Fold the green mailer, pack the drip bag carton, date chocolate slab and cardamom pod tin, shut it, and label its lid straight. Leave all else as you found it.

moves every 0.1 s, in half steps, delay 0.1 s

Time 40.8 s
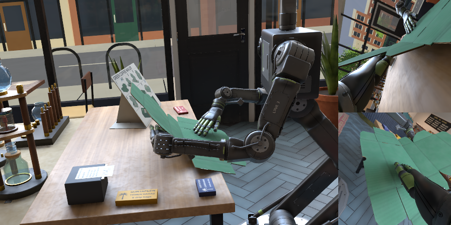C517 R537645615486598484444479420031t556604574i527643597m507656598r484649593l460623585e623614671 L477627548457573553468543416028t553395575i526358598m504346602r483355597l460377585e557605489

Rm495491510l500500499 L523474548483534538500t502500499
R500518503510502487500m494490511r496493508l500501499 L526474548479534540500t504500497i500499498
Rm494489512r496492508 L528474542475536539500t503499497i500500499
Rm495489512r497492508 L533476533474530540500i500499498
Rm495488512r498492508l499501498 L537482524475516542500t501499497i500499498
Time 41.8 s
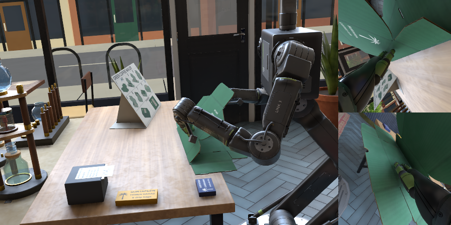C517 R537645614488598485444481419030t556604574i527644597m504654601r481643599l460623585e622614671 L493617563428551547434472430029t556396574i524357596m504346602r483355597l460377585e566604481

Rm496488512 Li506499499
L506510502496498502500t501499498
Rr501497503l500501499 Lt499498498i507498498
Lt501499497i508498497
Lt502499497i509498497
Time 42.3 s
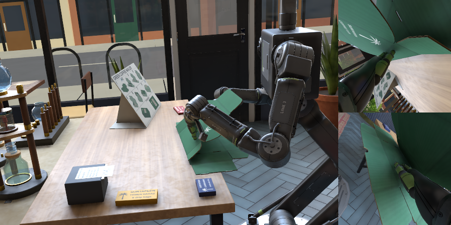C517 R537645614488598485444481419030t556604574i527644597m505654601r482643599l460623586e622614671 L495616562423548542440466428029t555397576i523358598m504346602r483355597l460377585e568605480

Rl499501498 L510510503497498500500t502499497i509497497
Rr501498503 L524510506500496497500i510497497
Rm495487512 L535512504497490500500i510497496
Rr501498502l500501499 L546518500491480505500t502499497i510496494
Rr500498502 L541518499489480507500i509495492
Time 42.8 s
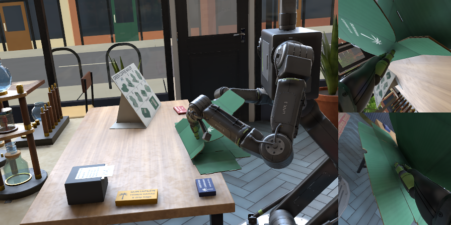C517 R537645614487598485444480419030t556604574i527643597m506653602r483643600l460622586e623614671 L499616562420548537444465425028t556397575i526360601m504346602r483355597l460377585e573606478

Rm492489511 L526518502492488504500
Rm492489511r499500500l500501498 Lt503499496i510494491
Li510494490
Rm491489511r499500499 Li510493490
Rr499500499l500501499 Li510493489
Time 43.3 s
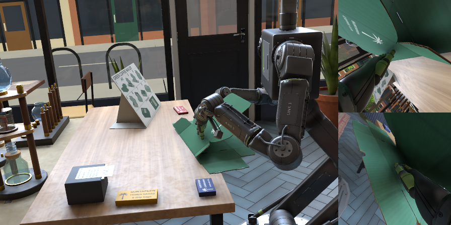C517 R538645614487598485445480419030t556604574i527643597m506653602r483643599l460622586e623614671 L503616561417547530450462422028t556397575i526360601m504346602r483355597l460377585e575607478

Li511493489
Rm491488511r499499501 L506520505t502499496i511493488
Rm491488511l500502498 L503526502i511493488
L503530502494500501500t501499496i511493487
Li512494487
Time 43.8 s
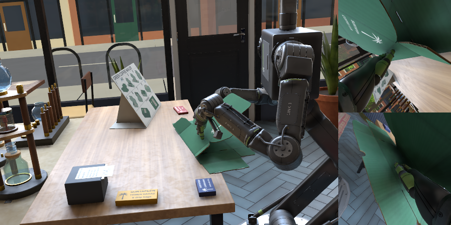C517 R538645614487598485445480419030t556604574i527643597m505654602r482643598l460624585e622614671 L502617561417547530450463421028t555395573i525358599m504346602r483355597l460377585e575606478

Lt503501498i513494487
Lt505501499i514494486
R497514508m491488510r500500501l499501499 Lt506502499i515495489
Lt508503500i515494490
Rr500501500 Lt506502500i515494491
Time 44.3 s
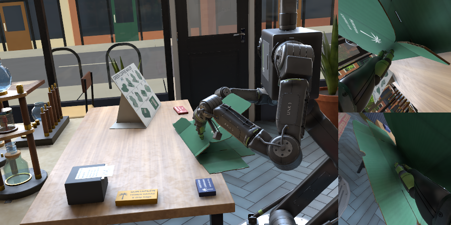C517 R538645614487598485445480419030t556604574i527643597m505654601r482644598l460624584e622614671 L502617561417547530450463421028t554395572i525358594m504346602r483355597l460377585e575606478

Rm491487512r500501499 Lt507502500i515494492
Rm491489511r500501498 Lt508503501i516493492
Rr500502498 Lt505502501
Rm491488512r500501499 Lt503501500i516493492
Li516493490
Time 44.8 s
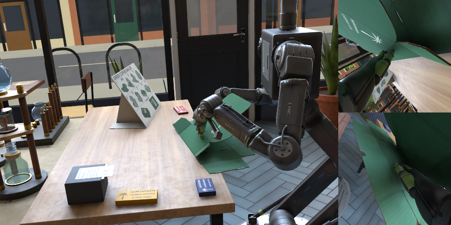C517 R538645614488598485445481419030t556604574i527644597m504654601r482645598l460624584e622614671 L502617561417547530450464421028t554396574i525359597m504346602r483355597l460377585e576606478

Rm492487512r500502497 L505524504i517493490
Lt504501500i517494490
Li518493490
Rm492487512r500502498 Lt505502500
Li518494490
Li519492487
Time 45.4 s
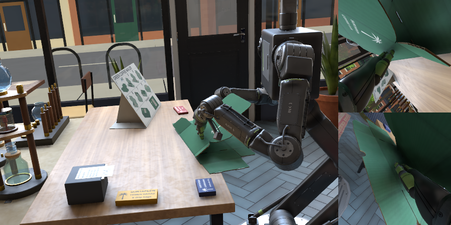C517 R538645614488598485445481419030t556604574i527644597m504654601r482646597l460624584e622614671 L502617561417547531450465421028t554396574i525358599m504346602r483355597l460377585e576606478

Rm492487513 Lt505502500
Rr500499500
Rr500499501 Lt505502499i519493487
Rm492487512r500498502
Rm493486513r500499501 Li520493487
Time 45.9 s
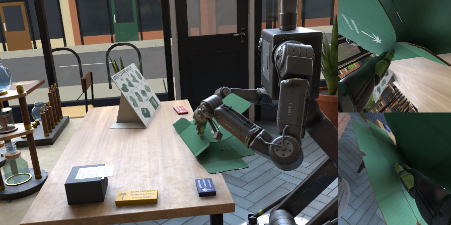C517 R538645614488598485445481419030t556604574i527644597m504654602r482646596l460624584e622614671 L502617561417547531451465421029t555396574i525358598m504346602r483355597l460377585e576606478

Rm493486512 Lt507502500i520493488
Rm493487512 Lt508503500
hold
Rm493487512 Lt504501500i520492485
hold
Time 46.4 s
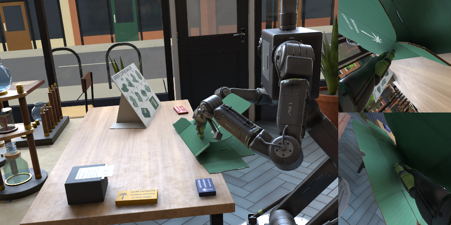C517 R538645614488598485445481419030t556604574i527644597m504654601r482645597l460624584e622614671 L502617561417547531451465420030t557397574i526358599m504346602r483355597l460377585e576607478

hold
Lt503501499i520492484
hold
Rm493486513 Lt502501499i520492484
Li520492483
Lt501500500i521492483
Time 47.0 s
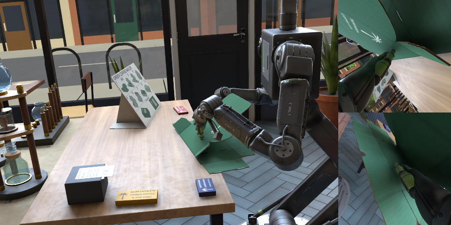C517 R538645614488598485445481419030t556604574i527644597m504654602r482645597l460624584e622614671 L502617561417547530451465420030t557397574i526357598m504346602r483355597l460377585e576607478

hold
Lt499500500i521492482
Lt501501500
Lt500501500
Lt499499501i521492483
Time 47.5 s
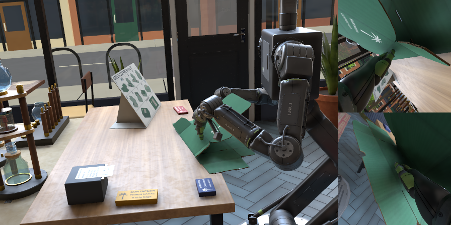C517 R538645614488598485445481419030t556604574i527644597m504653602r482645597l460624584e622614671 L502617560417546530451465420030t557397574i526357598m504346602r483355597l460377585e576607478

Lt498499501
Li521492482
hold
Li522492481
Li522491481
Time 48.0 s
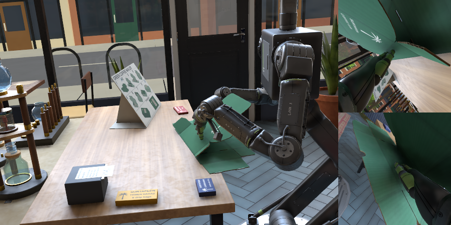C517 R538645614488598485445481419030t556604574i527644597m504654602r482645597l460624584e622614671 L502617560417546530451465420029t555396575i526357598m504346602r483355597l460377585e576607478

hold
Li522492481
Rm494486513 Li522492482
hold
Li522492482
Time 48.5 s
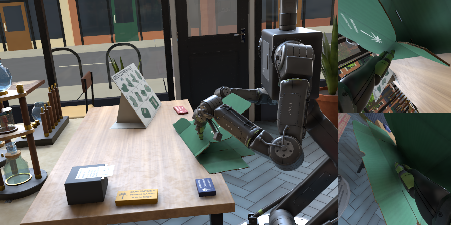C517 R538645614488598485445481419030t556604574i527644597m504654602r482645597l460624584e622614671 L502617561417546530451465420029t555396575i526357596m504346602r483355597l460377585e576607478

hold
Li522491481
Li523490479
Rm493486514 Li522492484
Li523490479
Li523492484
L499520502499506489500i523490480
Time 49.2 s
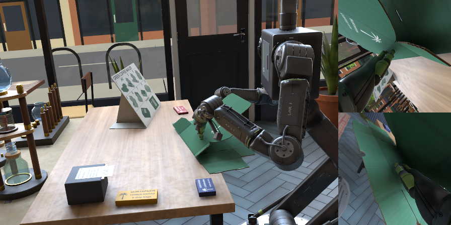C517 R538645614487598485445481419030t556604574i527644597m504654602r482645597l460624584e622614671 L502617561417546530452465420029t555396575i526357595m504346602r483355597l460377585e576607478

Rm493484514 L479514494514510465500i523491481
L464508485525508451500i520493485
L456508471530504448500i515496487
Rm491486512 L457516461536490450500i506499496
L461526452542468449500i500500501
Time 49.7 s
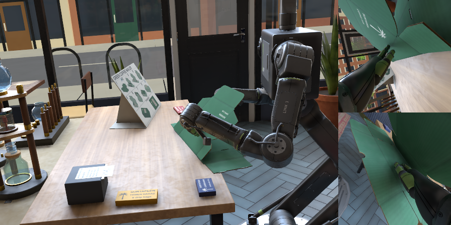C517 R538645614488598485445481419030t556604574i527643597m505653602r482645597l460624584e622614671 L494620556440565547445510417033t555396575i549349579m504346602r483355597l460377585e569605479

L470532441539454449500i494502506
Rm493486513 L476528426532452452500i488503510
L482520415521462460500i486504511
L493510411510476475500i488505510
Rm493485514 L499502410501484486500i491505508
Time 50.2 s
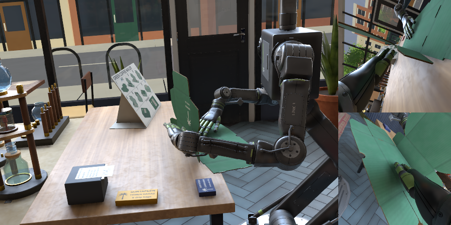C517 R538645614488598485444481419030t556604574i527644597m504654601r482645597l460624584e622614671 L490626538451574546486546412032t555396575i536352590m504346602r483355597l460377585e577606477

L501500410500488487500i492503505
L505496412500490490500
Rm494485514 L506490416501494493500
L508486418
L509484416498498496500
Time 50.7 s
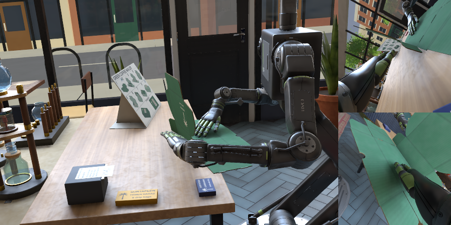C517 R538645614488598485444481419030t556604574i527644597m504654601r482645597l460624584e622614671 L492624511453577543498548412030t555396575i527356597m504346602r483355597l460377585e584600468

L511484417498496496500
L510484419498496496500
Rm494485514 L524490446494496488500
L553500490485494471500
L574508522479492458500e550448458
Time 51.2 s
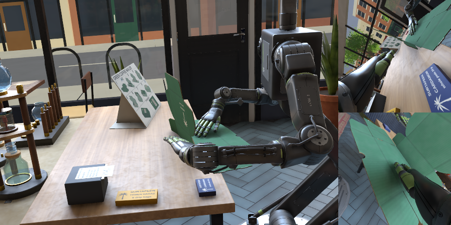C517 R537645614488598485444481419030t556604574i527644597m504654602r482645597l460624584e622614671 L500622495461585537507542410030t555396575i527356597m504346602r483355597l460377585e590592460

L580508531479492456500
L580508531479492456500
Rm495484515 L577508532479492456500
L577510532479492456500
L578510530479492456500
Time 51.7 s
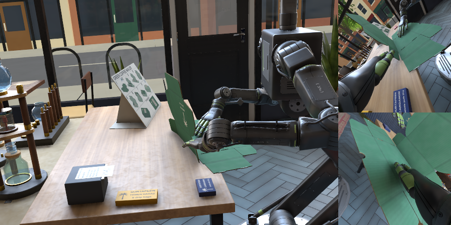C517 R538645614488598485444481419030t556604574i527644597m504654602r482645597l460624584e622614671 L523625502497599516527516405030t555396575i527356597m504346602r483355597l460377585e599577451

L574520529475484470500
L566538529468472498500
L548536522475472513500
L521514512487484510500
hold
